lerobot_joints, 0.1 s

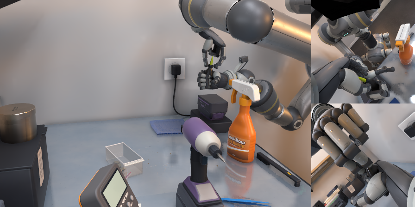R joints 57 -10 -47 109 -164 37 -95, 581 273 203, -9 100 3, 99 8 8, 14, tips 13 4 104, 17 32 58, 5 30 57, -7 27 54, -18 27 52. L joints -27 126 75 100 138 -99 -95, 579 214 242, 11 6 -99, 80 59 13, 19, tips 13 -24 105, 20 -55 105, 5 -55 105, -8 -34 56, -18 -33 50. Torso joints 118. Camera 229 1131 413, 50 -81 -30, -85 -52 0
{"right_j1.pos": 56.5, "right_j2.pos": -10.4, "right_j3.pos": -47.3, "right_j4.pos": 109.4, "right_j5.pos": -163.8, "right_j6.pos": 37.1, "right_j7.pos": -95.1, "right_grip.pos": 18, "right_thumb_x.pos": 13.0, "right_thumb_y.pos": 3.7, "right_thumb_z.pos": 104.2, "right_index_x.pos": 16.8, "right_index_y.pos": 31.6, "right_index_z.pos": 57.7, "right_middle_x.pos": 4.9, "right_middle_y.pos": 30.0, "right_middle_z.pos": 56.9, "right_ring_x.pos": -7.3, "right_ring_y.pos": 27.4, "right_ring_z.pos": 53.6, "right_little_x.pos": -17.9, "right_little_y.pos": 26.6, "right_little_z.pos": 51.7, "left_j1.pos": -26.6, "left_j2.pos": 126.2, "left_j3.pos": 75.0, "left_j4.pos": 100.4, "left_j5.pos": 138.2, "left_j6.pos": -98.5, "left_j7.pos": -94.8, "left_grip.pos": 24, "left_thumb_x.pos": 13.0, "left_thumb_y.pos": -23.8, "left_thumb_z.pos": 104.5, "left_index_x.pos": 20.2, "left_index_y.pos": -55.4, "left_index_z.pos": 105.4, "left_middle_x.pos": 5.3, "left_middle_y.pos": -55.4, "left_middle_z.pos": 105.4, "left_ring_x.pos": -8.0, "left_ring_y.pos": -33.8, "left_ring_z.pos": 55.6, "left_little_x.pos": -17.6, "left_little_y.pos": -32.9, "left_little_z.pos": 50.2, "t1.pos": 118.0}

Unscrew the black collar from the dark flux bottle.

{"right_j1.pos": 56.6, "right_j2.pos": -10.4, "right_j3.pos": -47.3, "right_j4.pos": 109.4, "right_j5.pos": -163.8, "right_j6.pos": 37.1, "right_j7.pos": -95.1, "right_grip.pos": 21, "right_thumb_x.pos": 12.9, "right_thumb_y.pos": 3.6, "right_thumb_z.pos": 104.2, "right_index_x.pos": 17.0, "right_index_y.pos": 33.9, "right_index_z.pos": 54.0, "right_middle_x.pos": 4.9, "right_middle_y.pos": 32.3, "right_middle_z.pos": 51.5, "right_ring_x.pos": -7.3, "right_ring_y.pos": 30.0, "right_ring_z.pos": 49.6, "right_little_x.pos": -17.0, "right_little_y.pos": 27.7, "right_little_z.pos": 50.3, "left_j1.pos": -26.5, "left_j2.pos": 126.1, "left_j3.pos": 75.0, "left_j4.pos": 100.5, "left_j5.pos": 138.1, "left_j6.pos": -98.4, "left_j7.pos": -94.7, "left_grip.pos": 21, "left_thumb_x.pos": 13.0, "left_thumb_y.pos": -25.8, "left_thumb_z.pos": 104.5, "left_index_x.pos": 20.2, "left_index_y.pos": -53.4, "left_index_z.pos": 105.4, "left_middle_x.pos": 5.3, "left_middle_y.pos": -53.4, "left_middle_z.pos": 105.4, "left_ring_x.pos": -8.0, "left_ring_y.pos": -33.8, "left_ring_z.pos": 55.6, "left_little_x.pos": -17.4, "left_little_y.pos": -32.9, "left_little_z.pos": 50.3, "t1.pos": 117.9}
